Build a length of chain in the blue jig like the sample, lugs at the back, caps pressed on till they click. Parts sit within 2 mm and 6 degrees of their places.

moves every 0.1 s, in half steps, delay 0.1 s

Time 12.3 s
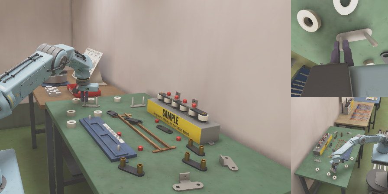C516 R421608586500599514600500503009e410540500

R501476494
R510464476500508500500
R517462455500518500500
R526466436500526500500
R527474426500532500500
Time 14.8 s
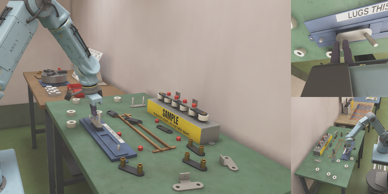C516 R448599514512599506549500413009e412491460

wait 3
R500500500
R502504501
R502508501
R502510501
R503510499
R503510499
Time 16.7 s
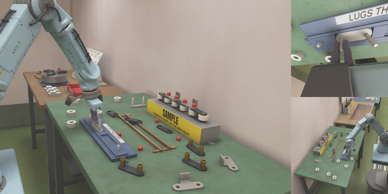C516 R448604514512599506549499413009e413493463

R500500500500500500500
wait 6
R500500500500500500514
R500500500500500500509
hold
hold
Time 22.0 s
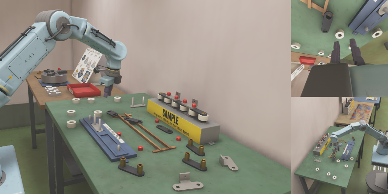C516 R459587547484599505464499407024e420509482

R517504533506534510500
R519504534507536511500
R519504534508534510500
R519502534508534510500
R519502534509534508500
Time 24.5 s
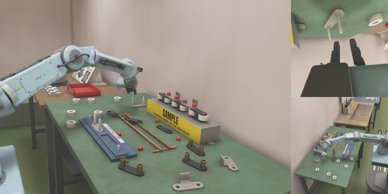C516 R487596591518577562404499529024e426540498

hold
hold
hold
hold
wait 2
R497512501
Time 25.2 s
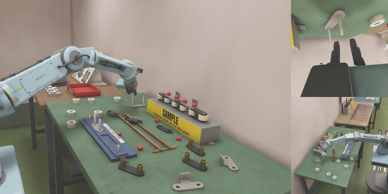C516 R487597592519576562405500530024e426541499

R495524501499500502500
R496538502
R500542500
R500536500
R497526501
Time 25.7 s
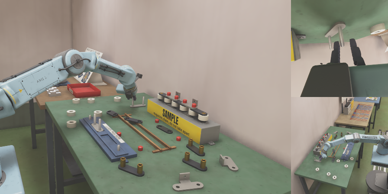C516 R487605592519577561405500530024e426544500

R497512501
hold
hold
R500500500500500500476
hold
hold
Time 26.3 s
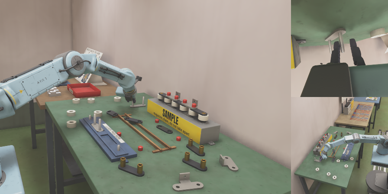C516 R486608592519577561405500530024e427545500

hold
hold
hold
hold
hold
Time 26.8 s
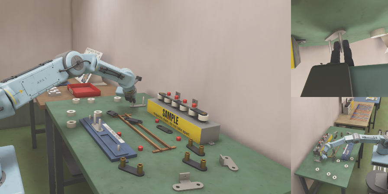C516 R486608592519577561404500530009e427545500

R502488497
R501478491500498500500
R498468468500494500500
R495466446500486500500
R491470428501476498500
R488480418500468500500
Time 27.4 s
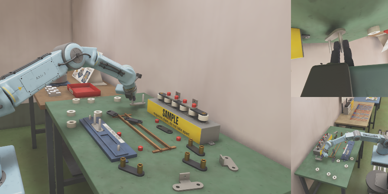C516 R486602585515577562403500525009e427535495

R487488416500464500500
R489490417500464500500
R489492417500464500500
R488492414500462500500
R490494415500464500500
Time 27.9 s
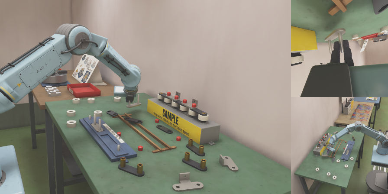C516 R483599562495577564400500493009e438518477

R491494413500464500500
R489494412500464500500
R489494412500462500500
R489494412499464502500
R491494413500464500500
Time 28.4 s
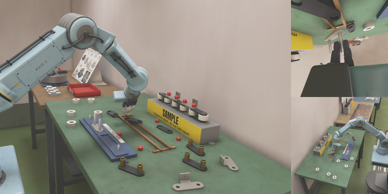C516 R479597539474577559409500459009e445511461

R490494411500462500500
R492496412498464499500
R492494412500464500500
R490494411500464500500
R493496410499464502500
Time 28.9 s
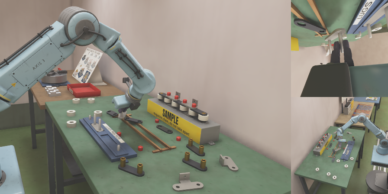C516 R477595515456577547427500431009e449507448

R492494412499464502500
R493496410500464500500
R493496410500464500500
R493500410497464501500
R494504415497468501500
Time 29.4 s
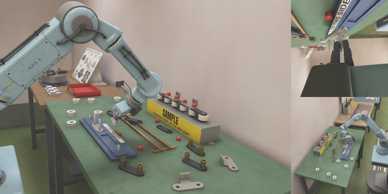C516 R474594490443577529454500411009e451504437

R495510425500476500500
R495516441500486500500
R498520464500492500500
R499518486
R502512497
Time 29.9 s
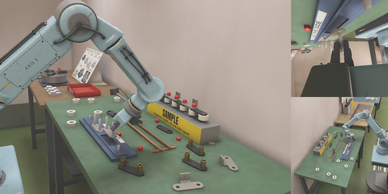C516 R473597473439577518472500404009e452503431

hold
hold
R500498500
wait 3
R500502500
R498504499499500502500
R496508500
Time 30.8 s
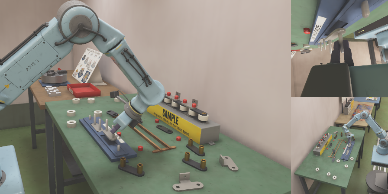C516 R473599472439577517472500404009e452504431

R496508500501498503500
R496510500
R498510499
R498508499499500502500
R498508499
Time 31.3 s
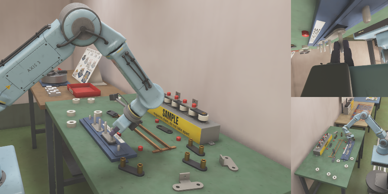C516 R472601472437576517473499404009e454506432

R500510500
R500510500
R500506500
hold
hold
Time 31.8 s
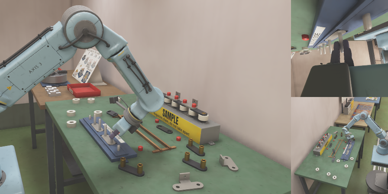C516 R472604472437576516473498404009e455507432

R500500500500500500515
R499500502500500500509
hold
hold
hold
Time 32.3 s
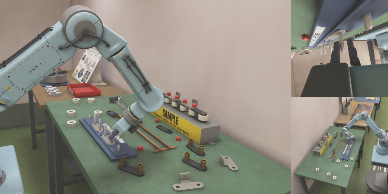C516 R472604472437576516473498404018e455507432

R501500503
R502496504
R502486504
R499474502
R500458500
R503446495499500497523e475472483
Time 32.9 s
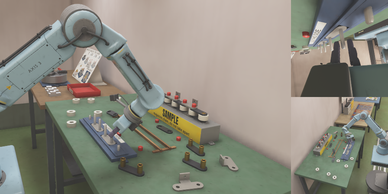C516 R472601473437576516473498404018e454506432

R511456481497504489500
R520474466497508482500
R527492453494510475500
R533502443489512471500
R536510438487512467500
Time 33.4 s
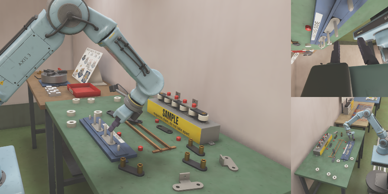C516 R476592466448584517468499405041e446497428

R537516436487512467500
R538518436487514467500
R536518438487514467500
R534520441486512469500
R533524443486512469500
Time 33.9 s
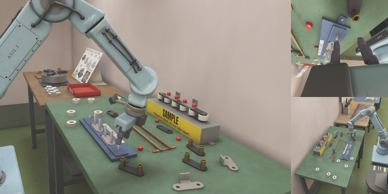C516 R486596449478597510457500410041e439491425

R527526453487510474500
R521528464489508480500
R512526479493506489500
R505522491496504495500
R502514497
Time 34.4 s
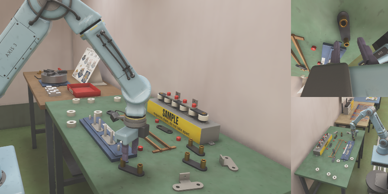C516 R492603437499600501449501414041e438491426

hold
hold
hold
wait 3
R500510500
R502524501
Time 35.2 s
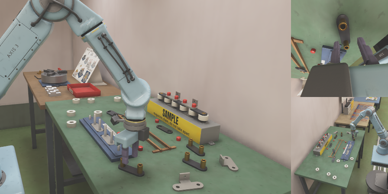C516 R493605437500600500449500414041e439492427

R503536502500498500500
R503540502
R503534499
R501524498
R500512500
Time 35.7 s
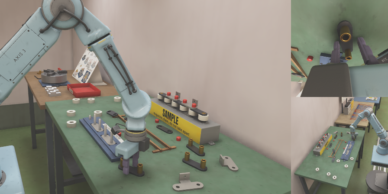C516 R493614437500600500450500414041e445496428

hold
hold
R500500500501500498460
hold
hold
hold
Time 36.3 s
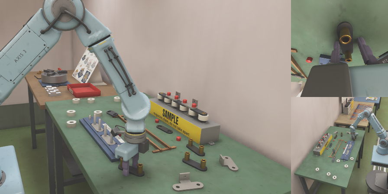C516 R493615437501600500450501414041e446497428

hold
hold
hold
hold
hold
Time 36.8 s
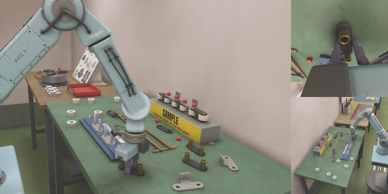C516 R493615437501600500450501414030e446497428

hold
R500488500
R500474500
R499456502
R496442507499502502500
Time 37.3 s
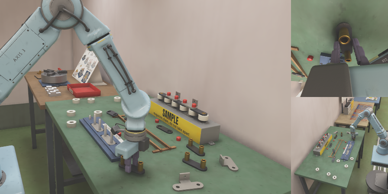C516 R493612437501600501450501414030e444496427

R484440528499504502500
R472446551500508500500
R463458571500512500500
R456470583500516500500
R453478588500518500500
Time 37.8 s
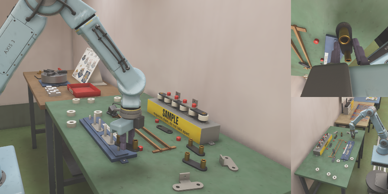C516 R488598447501600500444500417030e432488432

R450480589500516500500e466490534
R449482591502516501500
R451482592502516501500
R452484590499516502500
R451484592499518502500
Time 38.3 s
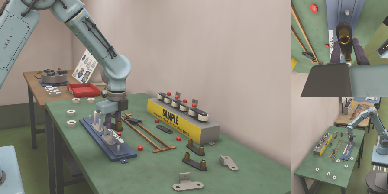C516 R475592472501600500431501427030e422485442

R451482592500518500500
R452482590502516501500
R452484590502516501500
R451484592500516500500
R449486591500516500500
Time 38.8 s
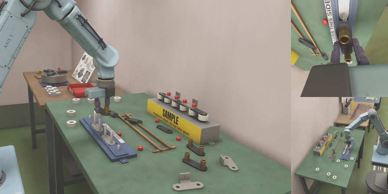C516 R461588497500600500420500440030e414486453

R451492587500516500500
R460504576500514500500
R467514564502508501500
R479530539502504501500
R490540517
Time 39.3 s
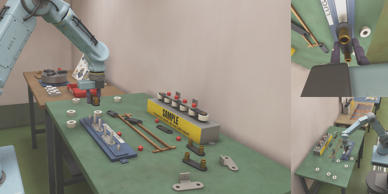C516 R449588519501600500413500450030e409490465

R497536505
R500524500
R501510498
R500502500
hold
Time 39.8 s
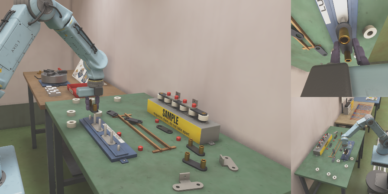C516 R448596522501600500413501451030e410494469

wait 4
R501500498
R499504497
R499508497
R499510497
R501510498499500497500
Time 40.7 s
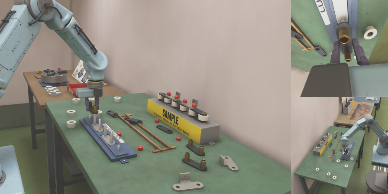C516 R448597521501600500413501451030e410494469

R501510498
R500510500500500500500
R500510500
R500510500
R500510500
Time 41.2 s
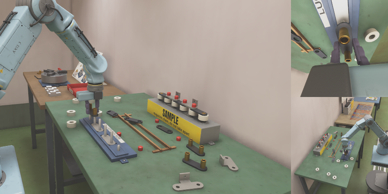C516 R448600521501600500413501451030e411495471

R500510500
R500510500
R500510500
R500510500
R498510499
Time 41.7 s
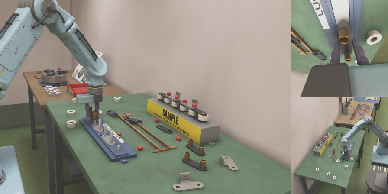C516 R448603521501600500413501451030e412496472

R498510499
R500510500
R500510500
R500510500
R500510500
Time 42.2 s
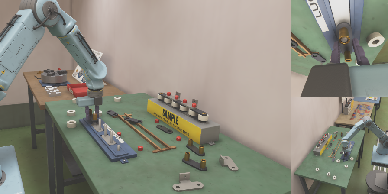C516 R448606521501600500413501451030e412498473

R500510500
R500510500
R500510500
R500510500
R500506500
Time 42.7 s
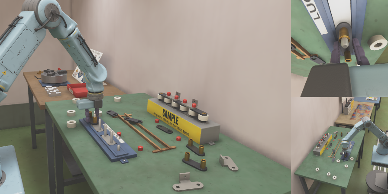C516 R448609521501600500413501451030e413499475

hold
hold
R500502500500500500514
R500502500500500500508
hold
hold
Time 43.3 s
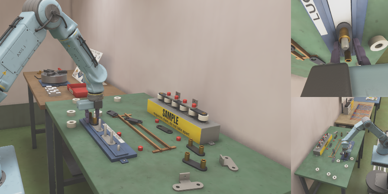C516 R448610521502600500413501451035e413500475

R500500500
R502500501
R503492502
R503482502
R503466499e498484480
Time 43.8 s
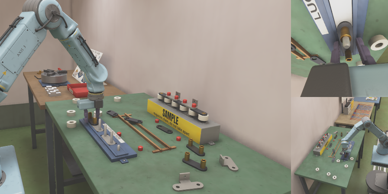C516 R449609521501600500413501451038e413500475

R504448498e495476474
R515440490500500500503
R532446477500498500500
R554462460500496500500
R571478447500494500500
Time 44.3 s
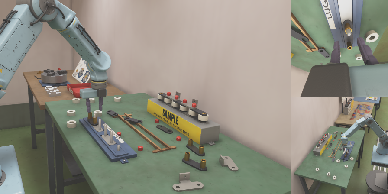C516 R454595518501600500413501450041e413494468

R582488439500494500500
R585496439500492500500
R585500439500492500500
R586500437500494500500
R584500440500494500500
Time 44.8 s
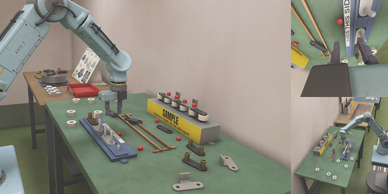C516 R476593501501600500417501444041e423493459

R585502439500492500500
R585502439500492500500
R583500438500492500500
R582500439500494500500
R585500439500494500500
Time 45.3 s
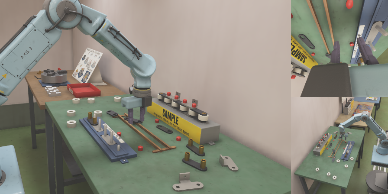C516 R499593484500600500421500438041e436498452

R583502438500492500500e553530466
R583502438500492500500e554532464
R586500437498494499500e553536466
R585500439500494500500e550542469
R583504438501492498500e552548470
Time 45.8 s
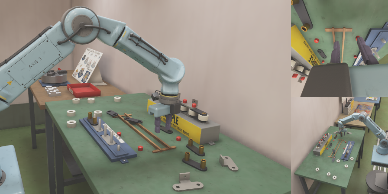C516 R522593467500600500425500433041e451506443

R586506437501492498500e553554469
R578512442500494500500e554560471
R570520448500496500500
R553530461
R531540479
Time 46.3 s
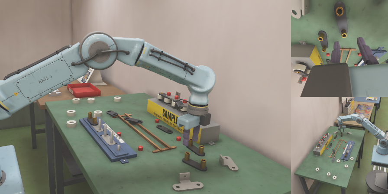C516 R543597451499600500429500429041e465522435

R512540491
R504530498
R500518500
hold
hold
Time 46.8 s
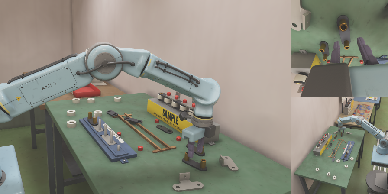C516 R546605449499600500429500429041e470529434

hold
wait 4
R501512498500498500500
R501524498
R503536499498498499500
R502542501
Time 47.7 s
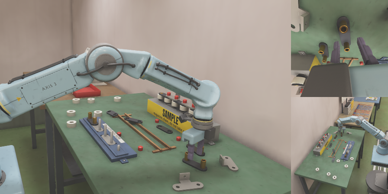C516 R546607449500600500430500429041e470530434

R500538500
R500526500
R500510500
R500502500
R500502500500500500460
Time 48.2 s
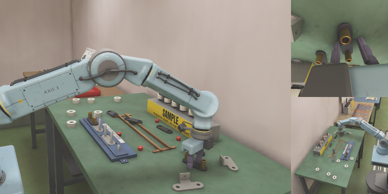C516 R546615449500600499431500428041e472534434

hold
hold
hold
hold
hold
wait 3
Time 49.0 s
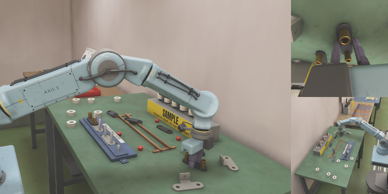C516 R546615449500600499431499428030e472534435

hold
R499490502
R492478505
R473464514500502500500
R450458526500504500500
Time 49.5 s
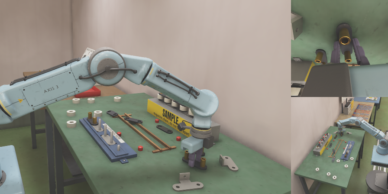C516 R545613450500600500431500428030e471532435

R428460539500506500500
R414466544500508500500
R410474547499510502500
R407476547499510502500
R409478548499510502500
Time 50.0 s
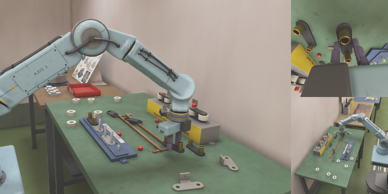C516 R526604460501600500426500433030e457512440

R406478549500510500500
R409478549500510500500e441452517
R410480547501510503500
R407480547501510503500
R406478549499508502500
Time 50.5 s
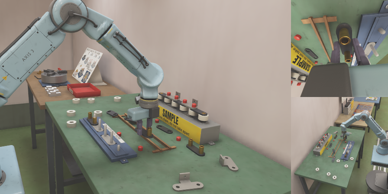C516 R501598473500600500420500440030e440498446

R409478549499508502500
R412480548500510500500
R410484547500510500500
R415488545500508500500
R428498539499506502500
